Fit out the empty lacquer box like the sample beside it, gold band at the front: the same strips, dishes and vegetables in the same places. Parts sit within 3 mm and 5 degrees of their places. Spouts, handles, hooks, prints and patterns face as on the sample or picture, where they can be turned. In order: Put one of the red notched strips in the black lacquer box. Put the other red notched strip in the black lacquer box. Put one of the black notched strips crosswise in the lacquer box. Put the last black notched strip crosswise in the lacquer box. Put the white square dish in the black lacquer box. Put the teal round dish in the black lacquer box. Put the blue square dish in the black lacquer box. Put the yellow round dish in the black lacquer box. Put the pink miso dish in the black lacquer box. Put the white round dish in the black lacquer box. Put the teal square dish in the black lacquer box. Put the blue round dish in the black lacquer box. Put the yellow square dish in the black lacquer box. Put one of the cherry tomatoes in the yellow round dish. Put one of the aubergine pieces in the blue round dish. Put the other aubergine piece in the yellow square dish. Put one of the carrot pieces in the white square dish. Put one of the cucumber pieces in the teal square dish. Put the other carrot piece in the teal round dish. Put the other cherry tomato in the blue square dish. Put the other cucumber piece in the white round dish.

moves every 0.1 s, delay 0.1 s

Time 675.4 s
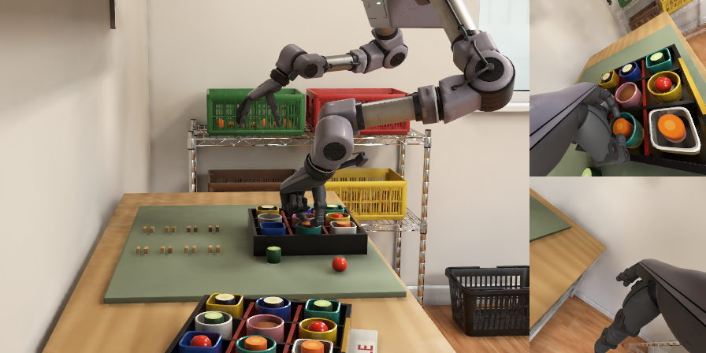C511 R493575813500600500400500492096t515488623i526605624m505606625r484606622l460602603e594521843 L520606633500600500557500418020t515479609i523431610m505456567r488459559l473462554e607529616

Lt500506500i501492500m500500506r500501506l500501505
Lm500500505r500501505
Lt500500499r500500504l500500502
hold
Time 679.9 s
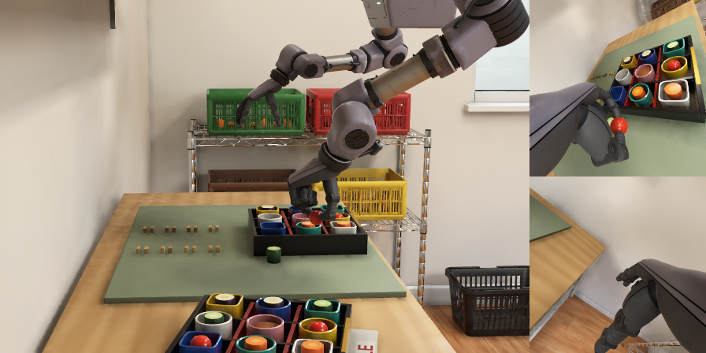C511 R493575813500600500400500492096t515488623i526605624m505606625r484606622l460602603e594521843 L519597613500600501575500434012t515473608i522437610m505456564r488459557l473462552e605509598

L461503541499484501500
L463506539500484500500
L473512528500487500500
L486517514499492500500
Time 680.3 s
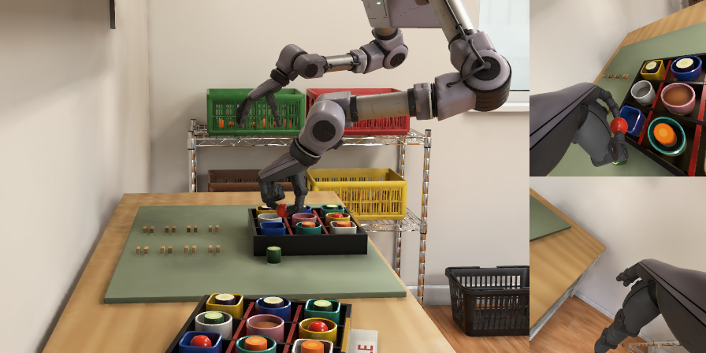C511 R493575813500600500400500492096t515488623i526605624m505606625r484606622l460602603e594521843 L503598629500600501588500452012t515473608i522438610m505456564r488458557l472461552e602536623

L496514505499496500500
L499506502
hold
hold
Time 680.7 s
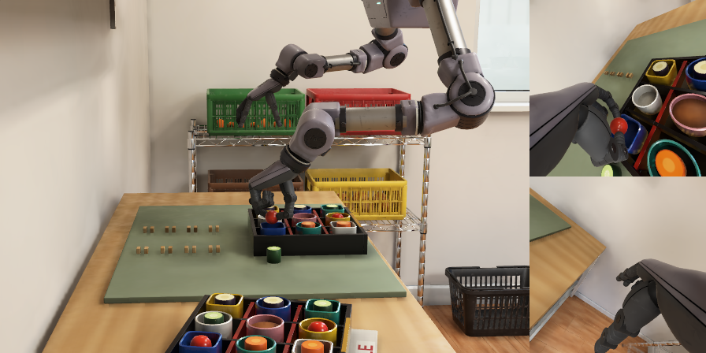C511 R493575813500600500400500492096t515488623i526605624m505606625r484606622l460602603e594521843 L501603631500600500590500457012t515473608i522438610m505456564r488458557l472461552e601540629

L501504500
L501507500
L500507500
L500505500
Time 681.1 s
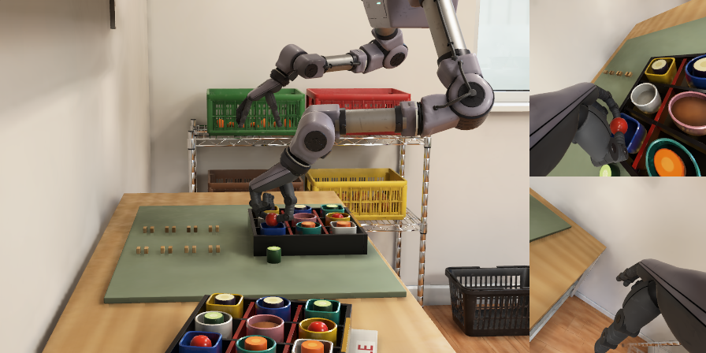C511 R493575813500600500400500492096t515488623i526605624m505606625r484606622l460602603e594521843 L501605631500600500590500457012t515473608i522438610m505456564r488458557l472461552e601541630

L500503499
hold
hold
hold
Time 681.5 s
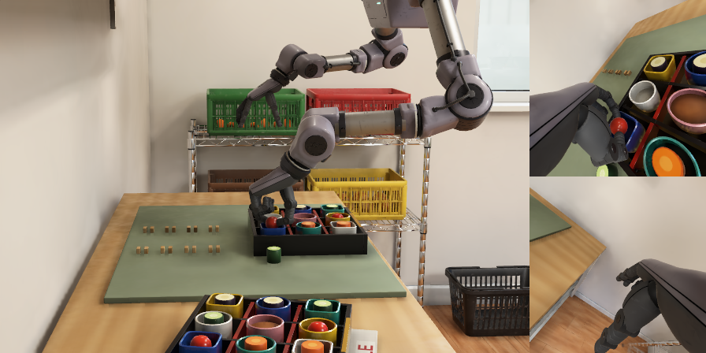C511 R493575813500600500400500492096t515488623i526605624m505606625r484606622l460602603e594521843 L501606631500600500590500457012t515473608i522438610m505456564r488458557l472461552e600541630

Lt501497499i500503499
Lt500499500i500501500
Lt500501500i500499500
hold
Lt500501500i500499500
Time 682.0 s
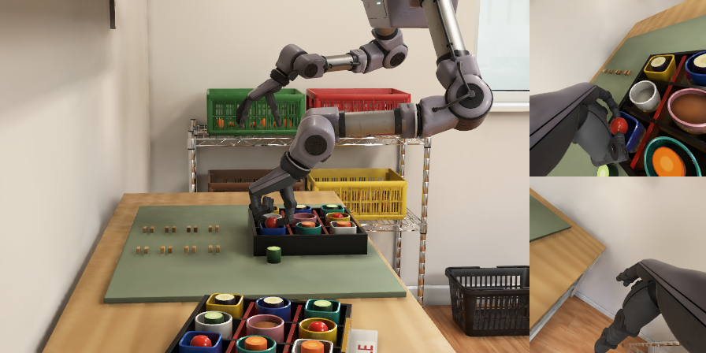C511 R493575813500600500400500492096t515488623i526605624m505606625r484606622l460602603e594521843 L501606631500600500590500457013t515474609i522436610m505456564r488458557l472461552e600541630

Lt500502500i500497500m500500502r500501501l500500501
Lt501505500i501493500m500501505r500501505l500501504
Lt501507500i501491499m500500506r500502506l500501505
Lt501507500i501492499m500500506r500501506l500501504
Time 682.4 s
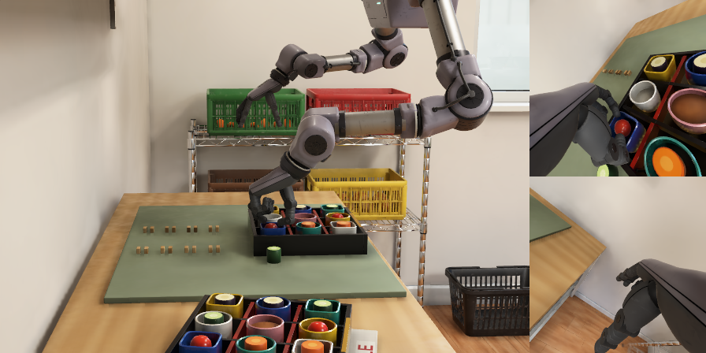C511 R493575813500600500400500492096t515488623i526605624m505606625r484606622l460602603e594521843 L501606631500600500590500457021t515479609i523430610m505457569r489459562l473462556e600541630

Lt500503500m500500505l500501503
Li500498500r500500502
Lm500500502
L500498500r500500501l500500501
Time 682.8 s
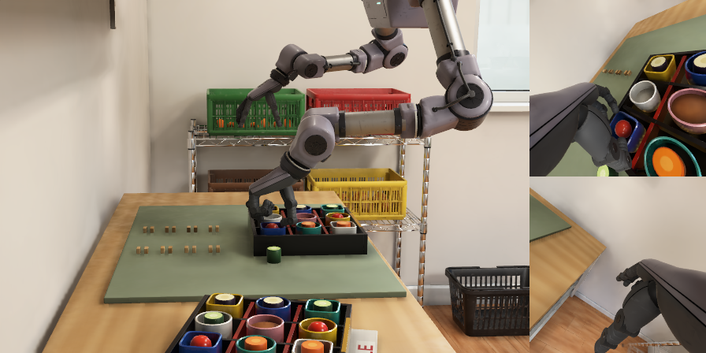C511 R493575813500600500400500492096t515488623i526605624m505606625r484606622l460602603e594521843 L501606631500600500590500457026t515482609i523425609m505457573r489460565l473463559e600541630

L500489499
L501480493500498500500
L501482474500491500500
L502492457500485500500
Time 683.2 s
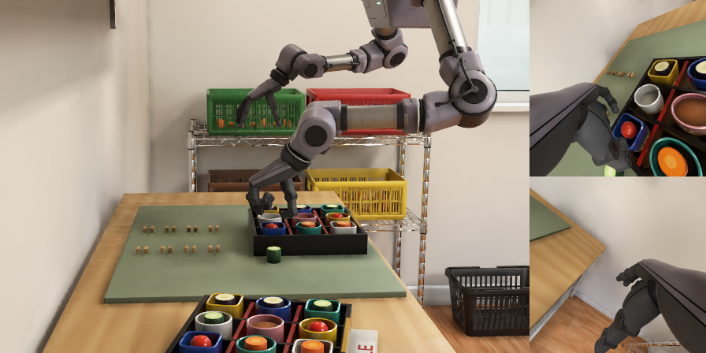C511 R493575813500600500400500492096t515488623i526605624m505606625r484606622l460602603e594520843 L502600627500600500592500462026t515482609i523425609m505457574r489460566l473462560e602537624

L502509453500483500500
L502523460500485500500
L501528478500491501500
L500525491500496501500
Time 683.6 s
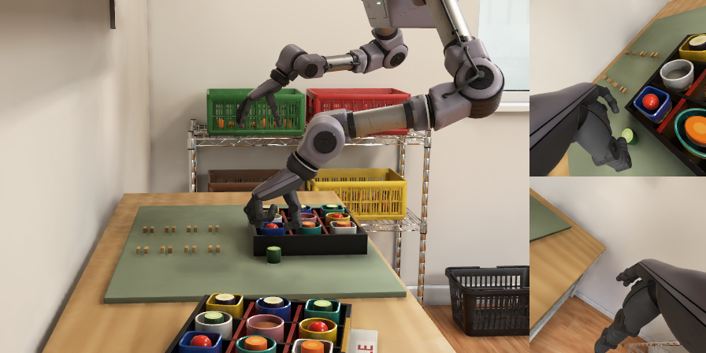C511 R493575813500600500400500492096t515488623i526605624m505606625r484606622l460602603e594520843 L502607611500600500598500481026t515482609i523425609m505457574r489460566l473462560e602534619

L500515500
hold
hold
hold
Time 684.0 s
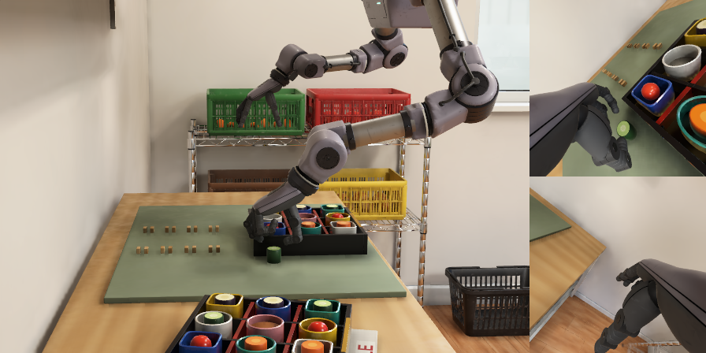C511 R493575813500600500400500492096t515488623i526605624m505606625r484606622l460602603e594521843 L502610611500600500598500482026t515482609i523425609m505457574r489460566l473462560e601536621

L500505500t500497500i500501500
L500510500t500494500i499505500
L500509501
L500506500t500496500i499505500
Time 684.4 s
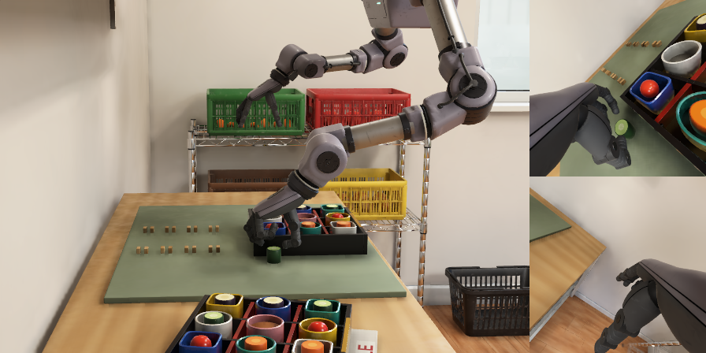C511 R493575813500600500400500492096t515488623i526605624m505606625r484606622l460602603e594521843 L502613611500600500598500482020t515478609i523429609m505457574r489460566l473462560e600537623

Li499505500
hold
Lt500499500i499505501
Lt500498500i499505500
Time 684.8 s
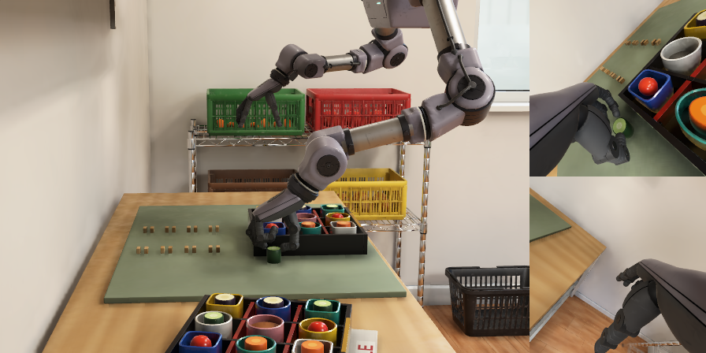C511 R493575813500600500400500492096t515488623i526605624m505606625r484606622l460602603e594521843 L502614611500600500598500482015t515475609i523435610m505457574r489460566l473462560e599537623

Lt500497500i499505500
Lt500498500i500501500
Lt501498499i500502499
Lt501496498i500505497m500500497r500500497l500500498
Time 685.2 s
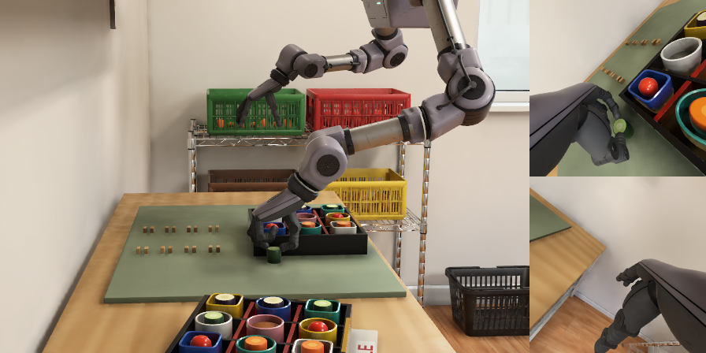C511 R493575813500600500400500492096t515488623i526605624m505606625r484606622l460602603e594521843 L502614611500600500598500482012t515474609i522437610m505457574r489460566l473462560e599537623

Lt501495498i500506497
L500498500t500493498i499508497m500500497r500500497l500500497
L500489500m500500497r500500497
L500476501m500500497l500500498
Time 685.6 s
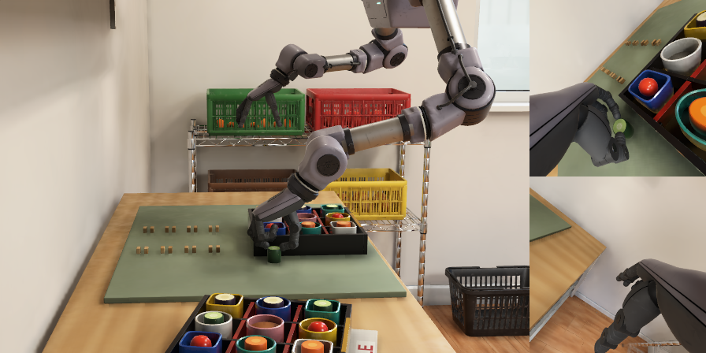C511 R493575813500600500400500492096t515488623i526605624m505606625r484606622l460602603e594521843 L502612611500600500598500482012t515474609i522438610m505456570r489460562l473462557e600536622

L500461505m500500497r500500497l500500498
L500454512
L499462528t502493497m500500497r500499497l500500498
L498475544
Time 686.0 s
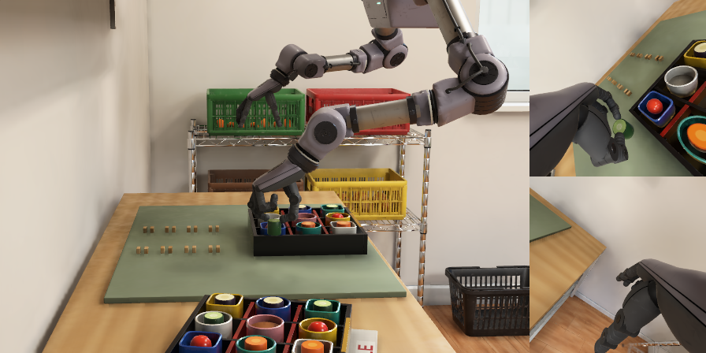C511 R493575813500600500400500492096t515488623i526605624m505606625r484606622l460602603e594520843 L502596616500600499598500482012t514474609i522438610m505456567r489459559l473462554e605530616

L497489556m500500497r500499498l500499498
L497497559
L497503556m500499498r500499499l500499498
L497508552
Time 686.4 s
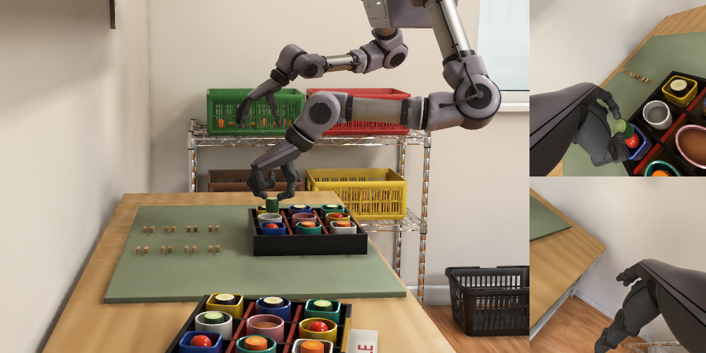C511 R493575813500600500400500492096t515488623i526605624m505606625r484606622l460602603e594521843 L501593639499600500598501482012t515474609i522438610m505456564r488458557l473461552e605545642

L498513538
L499516519500500499500r500499499l500499499
L500511506
L500505502
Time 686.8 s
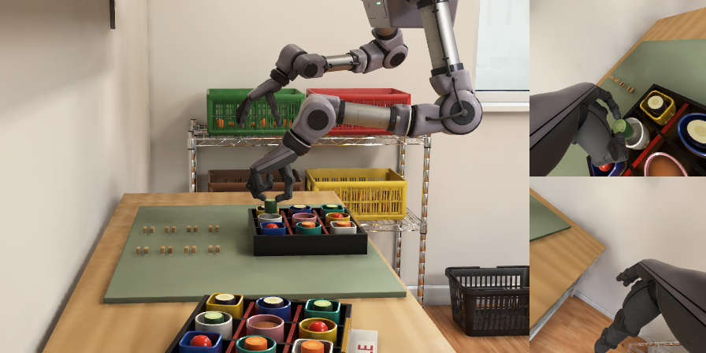C511 R493575813500600500400500492096t515488623i526605624m505606625r484606622l460602603e594521843 L500598650500600500598500482012t515474609i522438610m505455563r488457556l472460551e603549659

hold
hold
L499509500
L499517500
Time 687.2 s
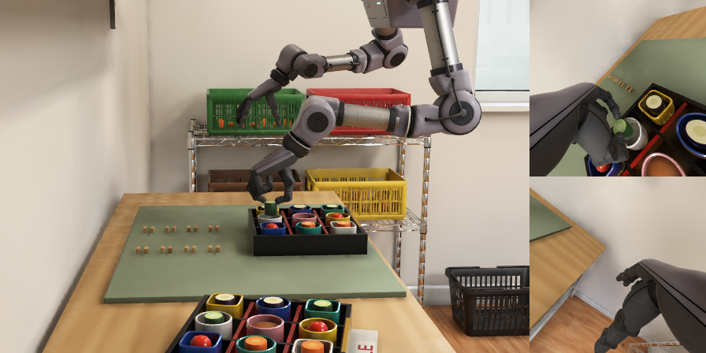C511 R493575813500600500400500492096t515488623i526605624m505606625r484606622l460602603e594521843 L500600650500600500598500482012t515474609i522438610m505455563r488457556l472460551e603549659

L499518500
L500513500
L500507500
hold
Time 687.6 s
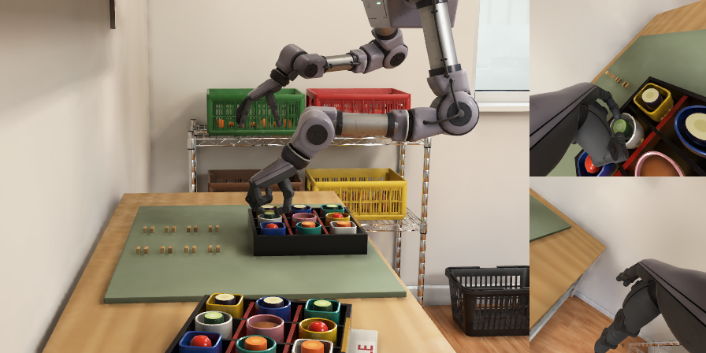C511 R493575813500600500400500492096t515488623i526605624m505606625r484606622l460602603e594521843 L500606650500600500598500482012t515474609i522438610m505455563r488457556l472460551e602550660

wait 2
Lt501497499i500504498
Lt501500500i500501500
Lt500501500i500499500
L499500500
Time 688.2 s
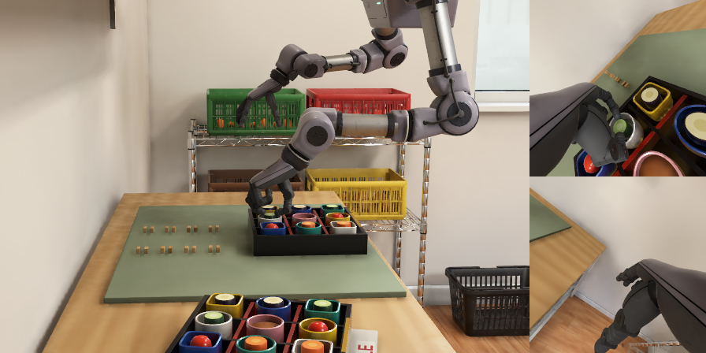C511 R493575813500600500400500492096t515488623i526605624m505606625r484606622l460602603e594521843 L500606650500600500598500482013t515474609i522438611m505455563r488457556l472460551e602550660

Lt499502500i500498500
Lt500503500i501495500m500501503r500501502l500501502
Lt500505500i501492500m500501505r500502505l500501504
Lt501508501i501490499m500501507r500501505l501502505
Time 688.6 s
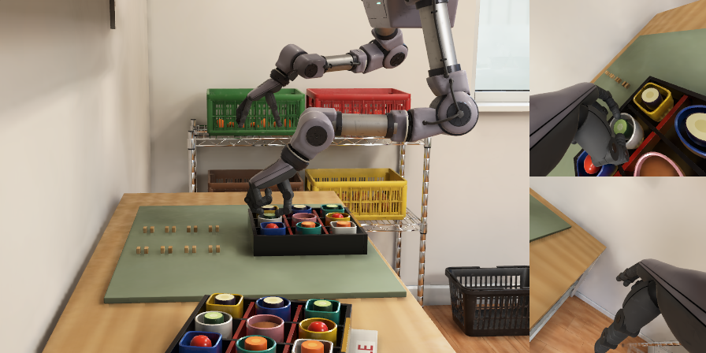C511 R493575813500600500400500492096t515488623i526605624m505606625r484606622l460602603e594521843 L500606650500600500598500482017t515477609i523434610m505456565r488458557l473461552e601550660

Lt501508501i501491499m500500506r500501505l500501505
Lt501504499m500500505r500501505l500501504
Lm500500504r500501504l500500503
Lt500499499r500501503l500500502
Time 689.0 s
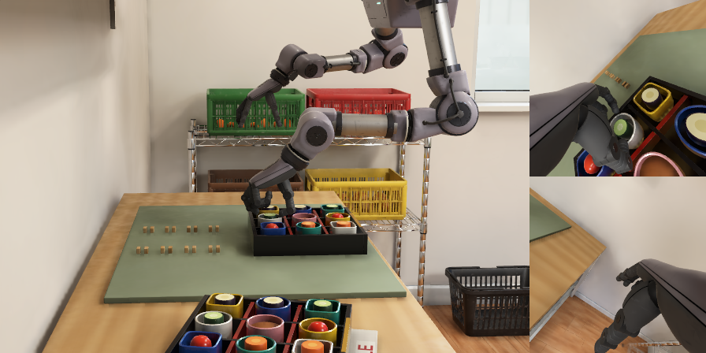C511 R493575813500600500400500492096t515488623i526605624m505606625r484606622l460602603e594521843 L500606650500600500598500482030t516485609i524424609m505457572r489459564l473463558e601550660

L500495499
L501485499
L503474495500502500500
L506465486500505500500
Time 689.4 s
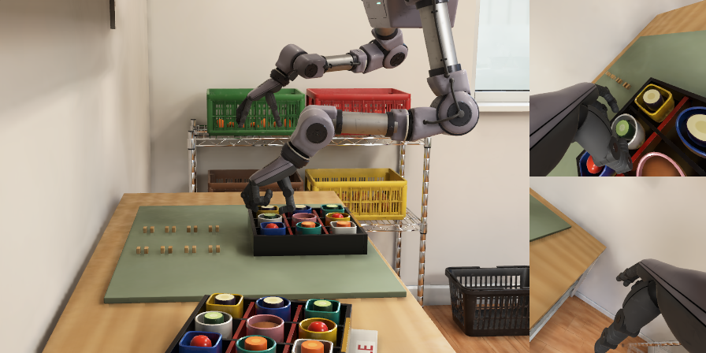C511 R493575813500600500400500492096t515488623i526605624m505606625r484606622l460602603e594521843 L500602649500600500598500482029t516484609i524424609m505457574r489460566l473462559e603549658

L510465474500510500500
L514470463500514500500
L517476459500516500500
L516480462501515500500
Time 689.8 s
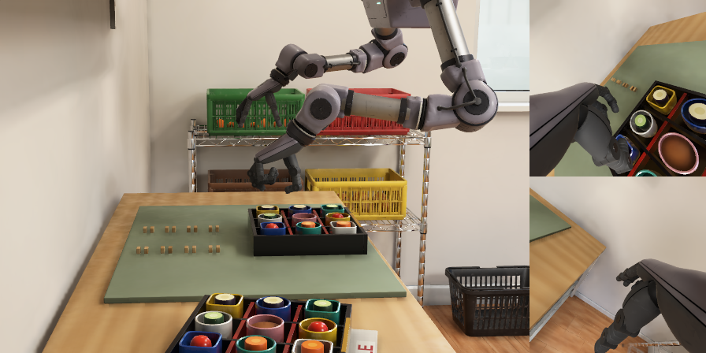C511 R493575813500600500400500492096t515488623i526605624m505606625r484606622l460602603e594520843 L505588638500600499594500467029t516484609i524424609m505457574r489460566l473462559e609535624

L514482467501513500500
L510486474500510500500
L507491483500507500500
L503496492
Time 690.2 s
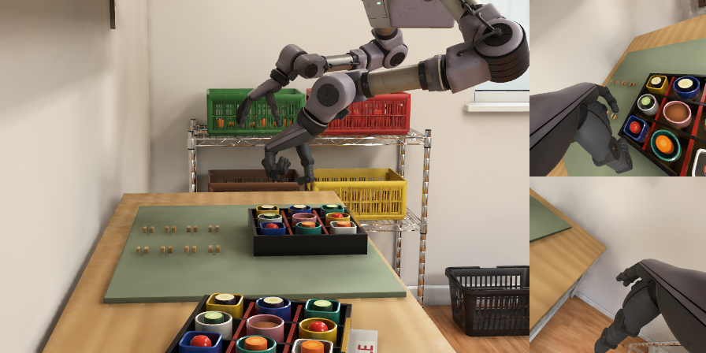C511 R493575813500600500400500492096t515488623i526605624m505606625r484606622l460602603e594520843 L510582625500600499587500451029t516484609i524424609m505457574r489460566l473462559e606505596

hold
L500500500
hold
hold
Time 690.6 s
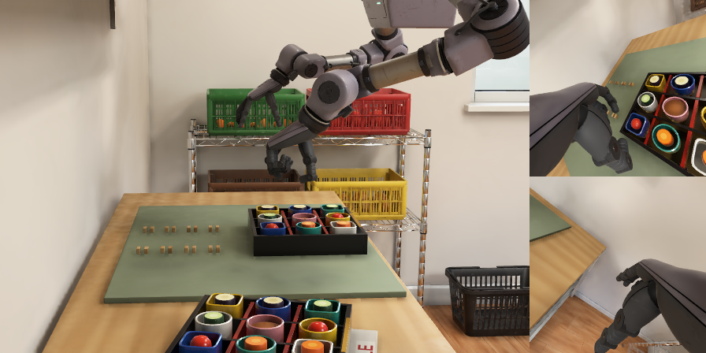C511 R493575813500600500400500492096t515488623i526605624m505606625r484606622l460602603e594520843 L511581624500600500586500449029t516484609i524424609m505457574r489460566l473462559e605502594

hold
hold
hold
hold
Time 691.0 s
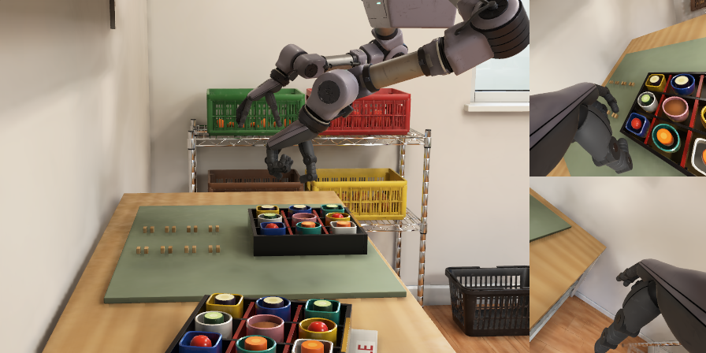C511 R493575813500600500400500492096t515488623i526605624m505606625r484606622l460602603e594521843 L511581624500600500586500449029t516484609i524424609m505457574r489460566l473462559e605502594

hold
hold
hold
hold
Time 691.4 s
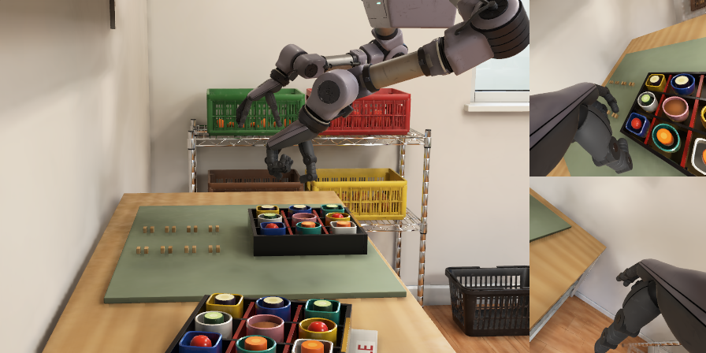C511 R493575813500600500400500492096t515488623i526605624m505606625r484606622l460602603e594521843 L511581624500600500586500449029t516484609i524424609m505457574r489460566l473462559e605502594

done
